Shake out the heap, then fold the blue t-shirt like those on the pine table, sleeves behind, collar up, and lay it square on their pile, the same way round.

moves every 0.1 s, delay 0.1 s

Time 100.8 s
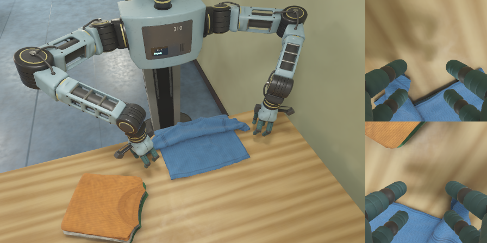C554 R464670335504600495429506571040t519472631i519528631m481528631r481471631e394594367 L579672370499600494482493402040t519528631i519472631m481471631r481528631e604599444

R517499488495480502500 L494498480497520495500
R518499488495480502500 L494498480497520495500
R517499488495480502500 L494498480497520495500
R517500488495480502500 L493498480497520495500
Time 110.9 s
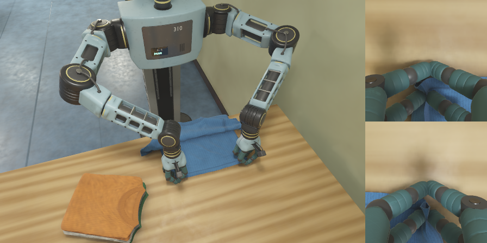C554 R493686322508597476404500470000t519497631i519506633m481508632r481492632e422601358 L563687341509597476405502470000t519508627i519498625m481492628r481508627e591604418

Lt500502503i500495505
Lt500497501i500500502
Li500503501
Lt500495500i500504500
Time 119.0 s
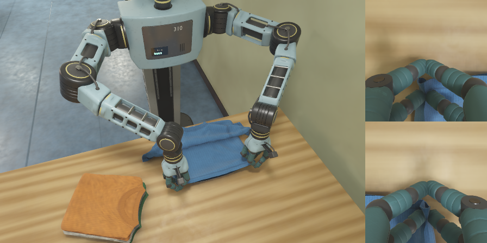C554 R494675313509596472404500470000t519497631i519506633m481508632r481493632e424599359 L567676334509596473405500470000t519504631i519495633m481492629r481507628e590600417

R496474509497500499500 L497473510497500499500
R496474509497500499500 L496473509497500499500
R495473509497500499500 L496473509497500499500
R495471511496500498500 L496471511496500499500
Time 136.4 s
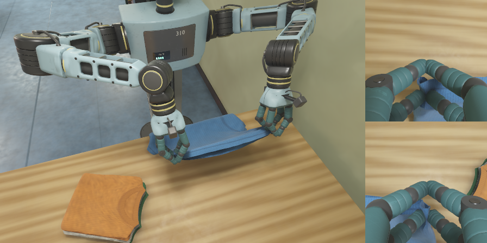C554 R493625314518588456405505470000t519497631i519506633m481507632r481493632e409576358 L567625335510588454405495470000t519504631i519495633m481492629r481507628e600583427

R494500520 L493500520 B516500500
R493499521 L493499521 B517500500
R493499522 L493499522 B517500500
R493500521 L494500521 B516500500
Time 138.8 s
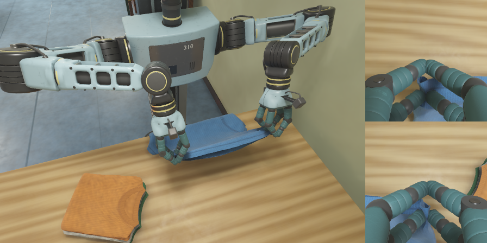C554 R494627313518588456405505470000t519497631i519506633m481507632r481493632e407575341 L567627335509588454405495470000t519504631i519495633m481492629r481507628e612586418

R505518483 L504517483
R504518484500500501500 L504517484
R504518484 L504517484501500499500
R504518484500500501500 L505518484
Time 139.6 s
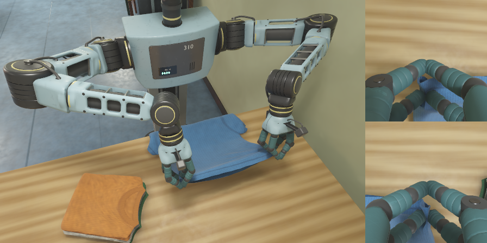C554 R497639302516589458404503471000t519497631i519506633m481507632r481493632e413580336 L571639323511589456405497470000t519504631i519495633m481492629r481507628e610588409

R504522486500500501500 L504522486501500499500
R504523486e512508494 L504522486e495503486
R504523486501499501500e513508494 L504523486501500499500
R504522486 L504522486
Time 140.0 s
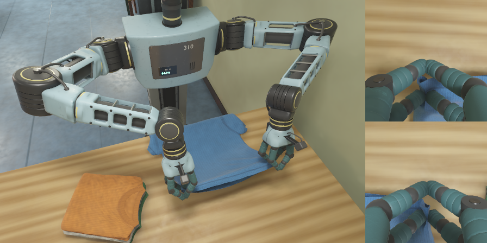C554 R499648296515590458404502471000t519497631i519506633m481507632r481493632e417584333 L572648318511590458405498470000t519504631i519495633m481492629r481507628e609590404

R504522486501500501500 L504522486501500499500
R504522486500500501500 L504522486
R504523486500500501500 L503522486501500500500
R504523486500500501500 L504522486501500500500
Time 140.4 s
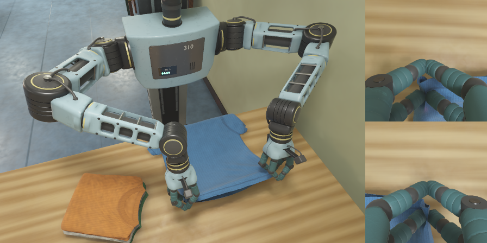C554 R501656291514591460405501470000t519497631i519506633m481507632r481493632e421587331 L574656312512590459404499470000t519504631i519495633m481492629r481507628e607592399

R504521488 L503521487
R503520489501500501500 L503521489501500500500
R502520491 L503520491501500500500
R502520491501500500500 L503520491501500500500
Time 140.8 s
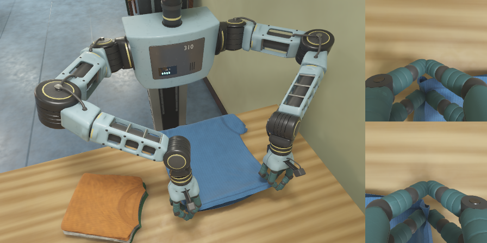C554 R502664286512591460405500470000t519497631i519506633m481507632r481493632e425591330 L575664307512591460404500470000t519504631i519495633m481492629r481507628e605595395

R502520491501500500500 L502519491501500500500
R502520491501500500500 L502519491501500500500
R502520491502500500500 L502519491502500500500
R502520491 L503520491
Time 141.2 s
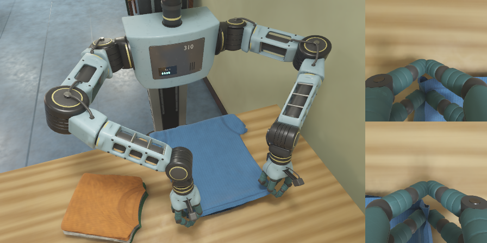C554 R503670283512592462405500470000t519497631i519506633m481507632r481493632e428595329 L576670305512592462405500470000t519504631i519495633m481492629r481507628e603598391

R503519491501500501500 L502520491501500501500
R502518492501500501500 L502519492501500501500
R502512495 L501512495
R500507498 L501506498
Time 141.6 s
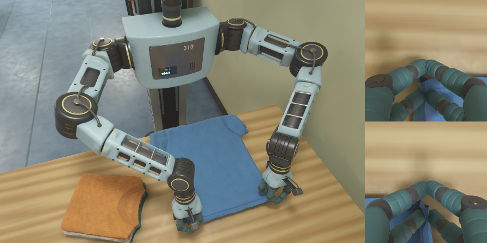C554 R504678279511593464404500470000t519497631i519506633m481507632r481493632e432600328 L577678301511593464405500470000t519504631i519495633m481492629r481507628e600602388

hold
hold
hold
hold
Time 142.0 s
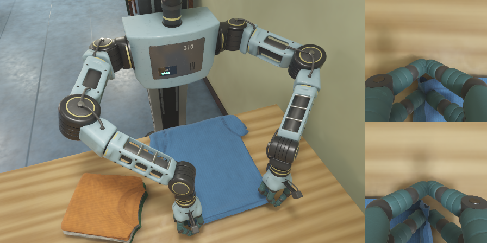C554 R504680278511593464404500470000t519497631i519506633m481507632r481493632e433601328 L578680300511593464404500470000t519504631i519495633m481492629r481507628e600603387

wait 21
R500501499 L500500499
R501503496 L501502496
R501506493 L502505494
R501508491 L502506493
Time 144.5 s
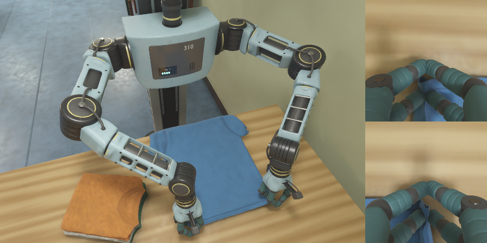C554 R505680278511593464404500470000t519497631i519506633m481507632r481493632e434601328 L578680299511593464404500470000t519504631i519495633m481492629r481507628e599603386

R502509491 L503506492
R502508491 L502506492
R502508493 L502506493
R501506494t500526482i500459466m500459467r500541467 L502505495
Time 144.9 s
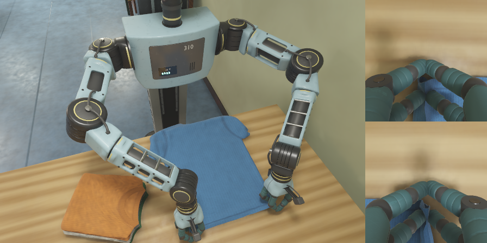C554 R506684274511593464405500470000t519497631i519506633m481507632r481493632e436604328 L579683296511593464404500470000t519504631i519495633m481492629r481507628e597605384

R500504496t500516489i500470478m500469479r500531479 L501502497
Rt500496497i500495493m500494493r500506493
Rt500482500i500515498m500513498r500487498
Rt500482501i500518500m500517499r500483499
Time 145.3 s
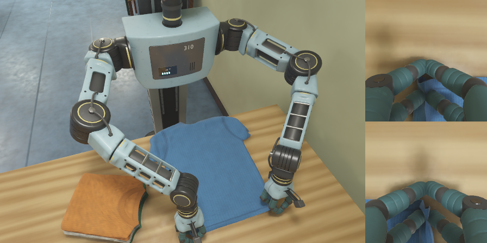C554 R506685273511593464404500470000t519493630i519505630m481508631r481492631e438605328 L579684295511593464404500470000t519504631i519495633m481492629r481507628e596606383

Rm500519500r500482500 L500500501
Rm500510501r500490501
Ri500504500m500503500r500497500
hold
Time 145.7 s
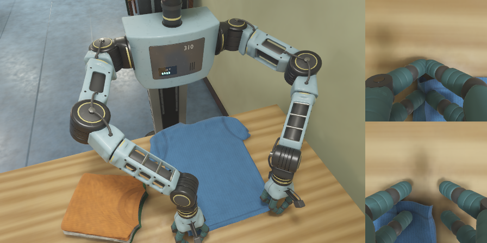C554 R506685272511593464404500470029t519477631i519522631m481525631r481476631e438605328 L580684295511593464404500470000t519504631i519495633m481492629r481507628e596606383

Rm500498500r500501500
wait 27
R500492503501500500500t500499500i500501500m500501500
R500484504t500498500i500502500m500502500r500498500
R500476505502500500500
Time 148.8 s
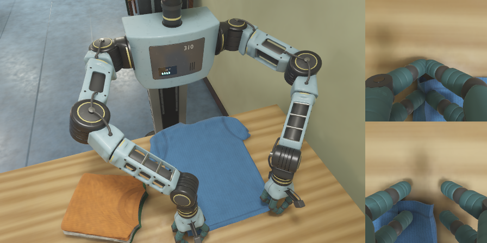C554 R506684273511593465404500470031t519477631i519523631m481523631r481476631e438605328 L580684295511593464404500470000t519504631i519495633m481492629r481507628e596606383

R500472506t500498500i500502500m500503500
R500472506502500501500
R500475507502500501500r500499500
R503483511501497500500i500501500
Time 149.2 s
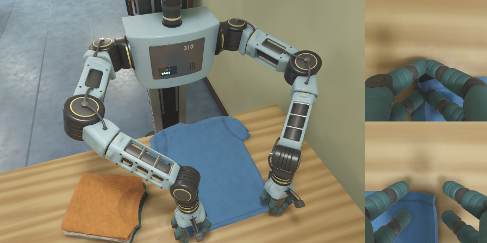C554 R506675274510594466405500470035t519474631i519525631m481526631r481475631e436601328 L580684295511593464404500470000t519504631i519495633m481492629r481507628e596606383

R506491516500495499500t500499500i500501500r500499500e497491501
R508496521500492499500
R510498524500491499500i500501500r500499500
R511498527500490499500
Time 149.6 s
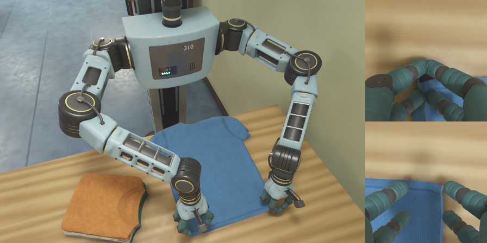C554 R508672279513594467406501466036t519474631i519526631m481526631r481474631e435598328 L580684295511593464404500470000t519504631i519495633m481492629r481507628e596606383

R513498529499489499500t500499500i500501500m500501500
R514498532499488498500
R515498534499487498500i500501500r500499500
R515498535500486498500
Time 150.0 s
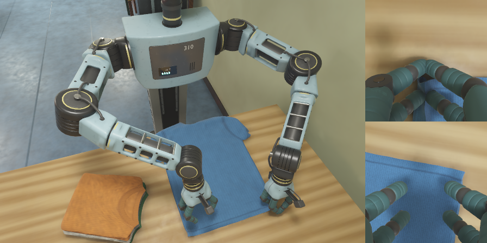C554 R513671289519593468412502452038t519473631i519527631m481527631r481473631e433596328 L580684295511593464404500470000t519504631i519495633m481492629r481507628e596606383

R516498536500486498500t500499500i500501500m500501500r500499500
R517498538500485498500
R518498539499485498500i500501500m500501500r500499500
R518497541499484498500
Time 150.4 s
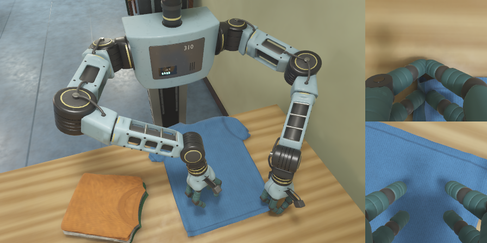C554 R519671302526592472421503438040t519472631i519528631m481527631r481473631e433595328 L580684295511593464404500470000t519504631i519495633m481492629r481507628e596606383

R519497542499484498500t500499500i500501500m500501500r500499500
R519497542499484497500r500499500
R519498542499483497500i500501500m500501500r500499500
R519498543500483498500i500501500m500501500r500499500e513497501
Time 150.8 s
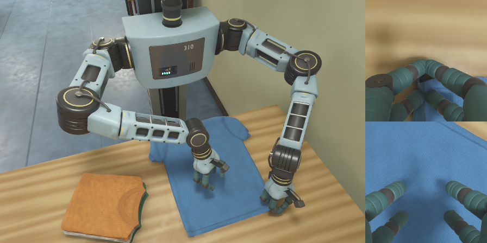C554 R525670314532591475433503426041t519471631i519528631m481528631r481472631e435595328 L580684295511593464404500470000t519504631i519495633m481492629r481507628e596606383

R520498544500483498500t500499500i500501500m500502500r500498500e515498501 Le497498497
R520497545499483498500i500501500r500499500
R520497544499483497500t500499500i500501500r500499500
R520497544499482497500i500501500r500499500
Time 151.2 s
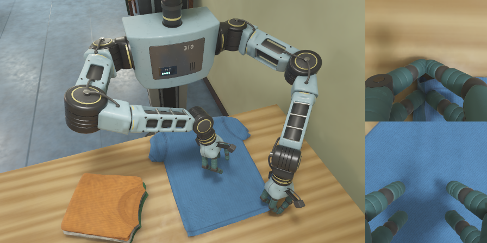C554 R532670329539590481449504414042t519471631i519529631m481529631r481471631e440594329 L580684295511593464404500470000t519504631i519495633m481492629r481507628e596605383

R520497544499482497500t500499500i500502500m500501500
R520498544499483498500i500501500
R520498544499483498500t500499500i500501500m500501500r500499500
R519498543499483498500i500501500
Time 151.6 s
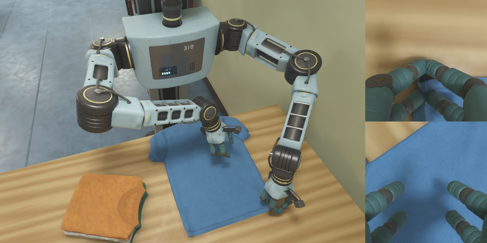C554 R540669346545589489470504405044t519470631i519530631m481530631r481470631e446594330 L580684295511593464404500470000t519504631i519495633m481492629r481507628e596605383

R519497542499483497500t500499500m500501500r500498500
R518497541500484497500i500501500r500499500
R518497540500485497500t500499500i500501500m500501500r500499500
R518497539500485498500
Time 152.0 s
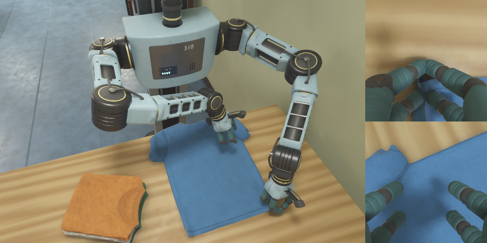C554 R547668360549587497489503401046t519469631i519531631m481531631r481469631e454595331 L580684295511593464404500470000t519504631i519495633m481492629r481507628e596605383

R517498537499485498500t500499500i500501500m500501500r500499500e524500509
R516498536499486498500i500501500
R515498535499486498500t500499500m500501500r500499500
R514498533499487498500i500501500
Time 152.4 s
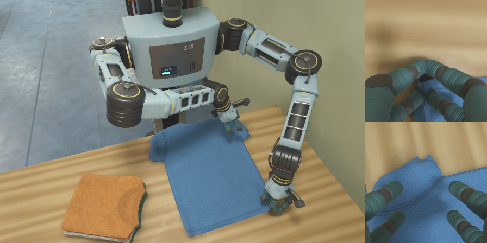C554 R553667373550586505506502400047t519468631i519532631m481532631r481468631e462595334 L580684295511593464404500470000t519504631i519495633m481492629r481507628e596605383

R513498531500488498500
R513498529500489498500
R512497527500489498500t500499500i500501500m500501500r500499500
R511498524499490498500
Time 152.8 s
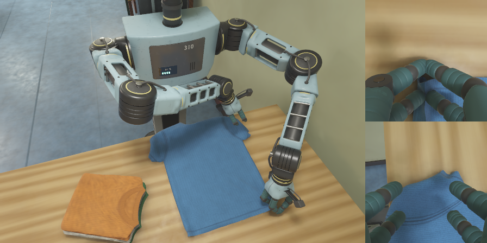C554 R558667383550586512521501402048t519468631i519532631m481532631r481468631e469597337 L580684295511593464404500470000t519504631i519495633m481492629r481507628e596605383

R509498521499492498500
R505499514
R502499507500497499500
hold
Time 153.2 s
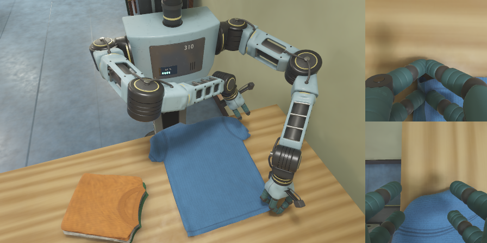C554 R562666390551585515529500404049t519467631i519533631m481532631r481468631e473597340 L580684295511593464404500470000t519504631i519495633m481492629r481507628e596605383

hold
hold
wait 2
R498505504500502500500t500501500
R498511507500504500500i500499500m500499500r500501500
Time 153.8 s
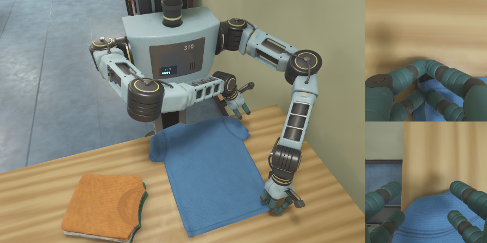C554 R562666390551585516530500405050t519467631i519533631m481532631r481468631e473598340 L580684295511593464404500470000t519504631i519495633m481492629r481507628e596605383

R498517511500505500500t500504499i500493499m500494499r500506499
R498520513500506500500t500503500i500497500m500497500r500503500
R498522514500507500500t500505499i500492499m500492499r500508499
R498523514500507500500t500500501i500500501m500500501r500499501
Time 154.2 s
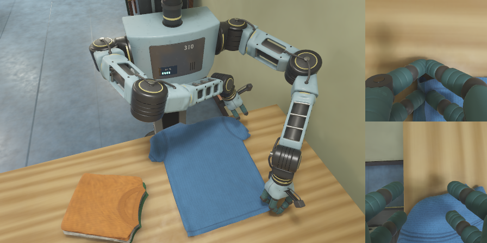C554 R562671393551585513525500403043t519470631i519529631m481529630r481471630e476600342 L580684295511593464404500470000t519504631i519495633m481492629r481507628e596605383

R498521513500506500500t500500501r500499501e508519506 Le499501500
R498518511500505500500r500498501e503524503
R498513507i500501500e500521501
R498509503
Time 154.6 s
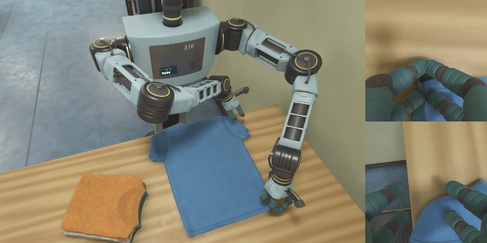C554 R561679397552585510518501402042t519471632i519528631m481529631r481471631e479606344 L580684295511593464404500470000t519504631i519495633m481492629r481507628e596605383

R499508501
R499508501e499511500
R499509501t500500499e498515500
R499509501e496517499
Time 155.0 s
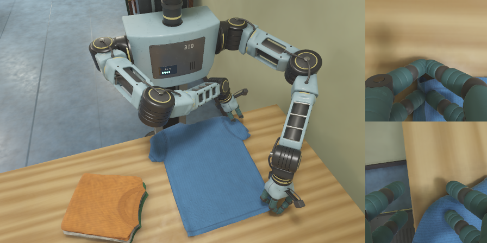C554 R561682397552585509516500401042t519471632i519529631m481529631r481471631e479610345 L580684295511593464404500470000t519504631i519495633m481492629r481507628e596605383

R499507500e497513500
R498507500t500501500i500499500m500499500r500501500
R499504499t500505499i500492498m500492498r500508498
R499502498t500504500i500496500m500495500r500505500
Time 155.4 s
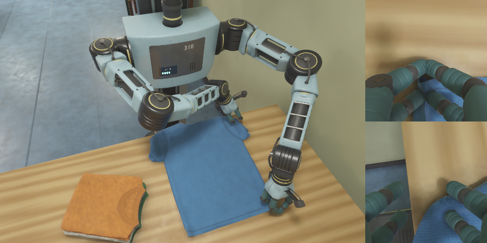C554 R561685397552585509516501401042t519471631i519529631m481529631r481471631e478615345 L580684295511593464404500470000t519504631i519495633m481492629r481507628e596605383

R499501498i500495499m500495499r500505499
R499501497t500510498i500485496m500484496r500515496
R500501497t500502500i500497500m500497500r500503500
R500501497t500509497i500487496m500486496r500514496
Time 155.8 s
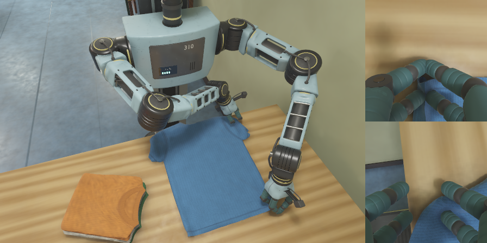C554 R561685397552585509517500401029t519476630i519521630m481523630r481479630e478615344 L580684295511593464404500470000t519504631i519495633m481492629r481507628e596605383

R500500497t500501501i500503502m500501502r500498502
R500500497t500504500i500494499m500495500r500506499
R500499497t500500502i500503503m500502503r500497503
R500500497t500502501i500499502m500500502r500501502
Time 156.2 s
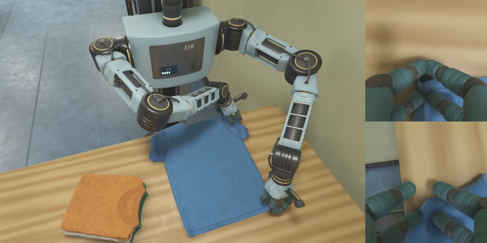C554 R562686395552585509516500401017t519482630i519515629m481515629r481485629e477615344 L580684295511593464404500470000t519504631i519495633m481492629r481507628e596605383

R500500497t500502501
R499500497t500504501i500497501m500499502r500503501
R500500496t500504500i500495500m500498501r500504500
R500499496t500505500i500495500m500497501r500505500 L499499500
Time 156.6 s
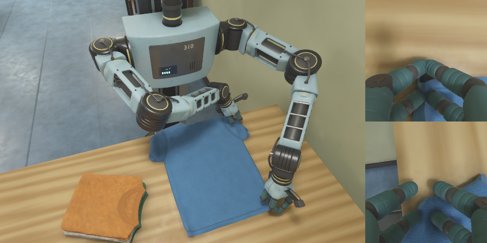C554 R562685394552585509517501401014t519484631i519514631m481513630r481485631e477615344 L580684295511593464404500470000t519504631i519495633m481492629r481507628e596605383

Rt500506500i500495500m500497501r500505500
Ri500495500m500497501r500505500
Rt500505500i500495500m500497501r500505500
Rt500505500i500495500m500496501r500506500
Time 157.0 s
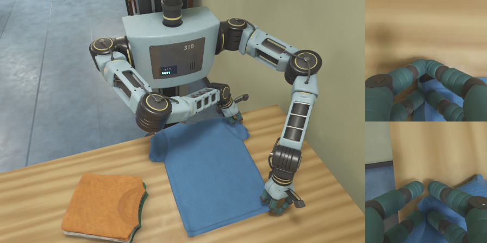C554 R562685393552585509516501401003t519490631i519509631m481509631r481490631e477614343 L580684295511593464404500470000t519504631i519495633m481492629r481507628e596605383

Rt500505500i500495500m500495500r500506500
Rt500506500i500494500m500494500r500508499
Rt500505499i500495498m500494498r500508497
Rt500512494i500482491m500482491r500519490
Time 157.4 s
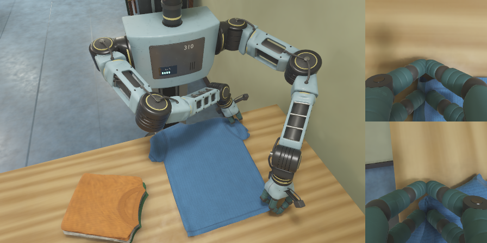C554 R562685393552585509516500401000t519494632i519507633m481508633r481491633e476614343 L580684295511593464404500470000t519504631i519495633m481492629r481507628e596605383

Rt500521487i500469480m500468480r500533479
Rt500529480i500459467m500458467r500543466
Ri500459466m500458466r500544465
hold
Rm500458466
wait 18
R498494501 L498496501500500498500
R498488501501499501500 L498493501501500497500
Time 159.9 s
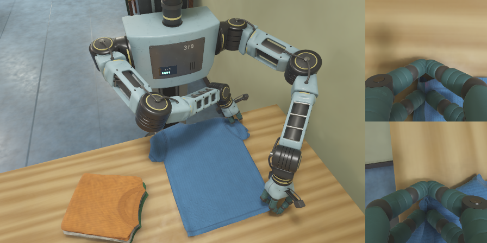C554 R562685393552585509516500401000t519497631i519506632m481507632r481492633e476614343 L580684295511593464404500470000t519504631i519495633m481492629r481507628e596605383

R496482500 L496490500501500496500
R494480499501499502500 L495490499501500496500
R491480499502499502500 L493490499501500496500
R489481498502498502500 L492490499501500497500
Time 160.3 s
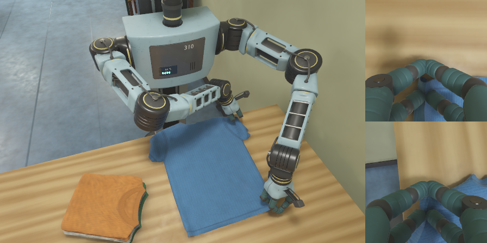C554 R561680393551586510517502401000t519497631i519506632m481507632r481492633e476611342 L579681295514593465405503470000t519504631i519495633m481491629r481507628e595604382

R487482497 L491490499501500497500
R485483497501498502500 L490491498501500497500
R484484496501498502500 L489492498501500496500
R482486496502498502500 L488492497501500496500
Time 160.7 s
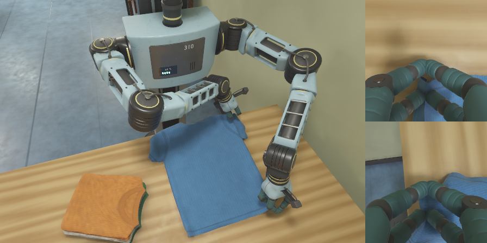C554 R556673392548587513519504402000t519497631i519506632m481507632r481492633e472608339 L576678294518592466405508471000t519504631i519495633m481491629r481507628e593602380

R480487495502499502500 L488493497501500496500
R479488495502499502500 L486493497501500496500
R477489494501498502500 L486494497501500496500
R477491494501498502500 L485495497501500496500
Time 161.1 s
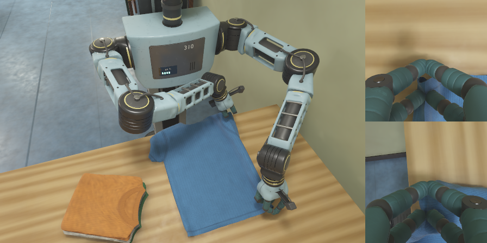C554 R550669390546587516521506402000t519497631i519506632m481507632r481492633e467605336 L572676293522592468405513471000t519504631i519495633m481491629r481507628e590601377

R476493494501498502500 L485497496501500497500
R476495494502499502500 L484498496501500497500
R476497494502498502500 L484499496501500497500
R477498494 L485499497501500496500
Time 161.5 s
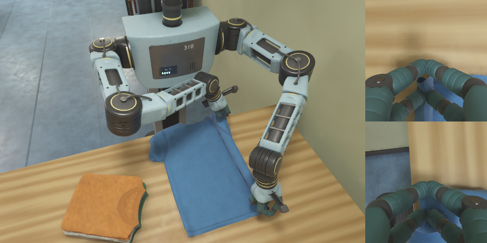C554 R542667388544588518522508403000t519497631i519506632m481507632r481492633e460603333 L567675291526592469406516471000t519504631i519495633m481491629r481507628e585600374

R483499496501499502500 L490499498
L494499500
hold
hold
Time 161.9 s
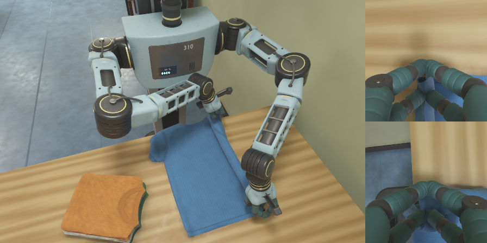C554 R537666386543588519523510403000t519497631i519506632m481507632r481492633e454603331 L564675290528591470406520471000t519504631i519495633m481492629r481507628e582601372

hold
hold
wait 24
R491501499500499500500 L495500499500500499500
R484502497501499501500 L490501498501500498500
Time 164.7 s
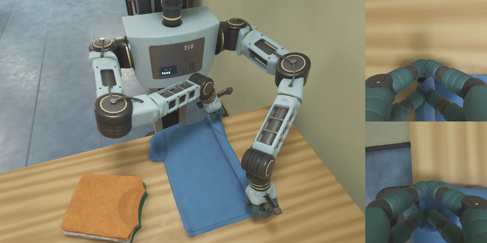C554 R537666386542589519523510403000t519497631i519506632m481507632r481492633e454602331 L564675290528591470406519471000t519504631i519495633m481492629r481507628e582601372

R478504495501498502500 L486502497501500497500
R477506494 L485503497501500496500
R479508495501498502500 L486504497501500496500
R481510495502498502500 L488504497501500496500
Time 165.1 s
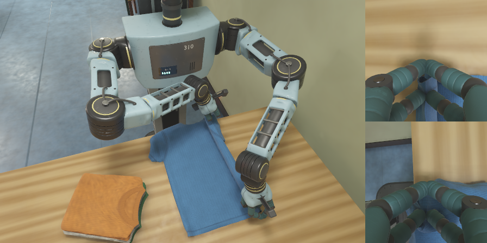C554 R532667385541589521525511404000t519497631i519506632m481507632r481492633e448603329 L562676289530591471407522471000t519504631i519495633m481492629r481507628e578601370

R482511496 L489505498501500496500
R483512496501499502500 L489506498
R485514497501498502500 L490507499501500497500
R487515498501498502500 L492507499501500496500
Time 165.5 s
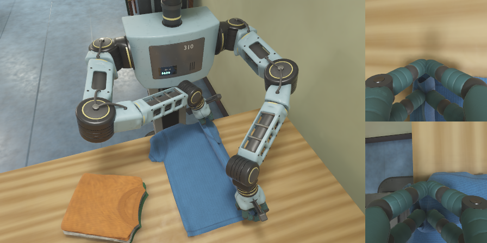C554 R525671382539589523526514404000t519497631i519506632m481507632r481492633e442604328 L557678288535589472408527472000t519504631i519495633m481492629r481507628e572603367

R490517498502498502500 L493508499501500496500
R491517499 L495509499501500496500
R494518500501498502500 L496509500500500496500
R496517500501499502500 L497508500500501497500
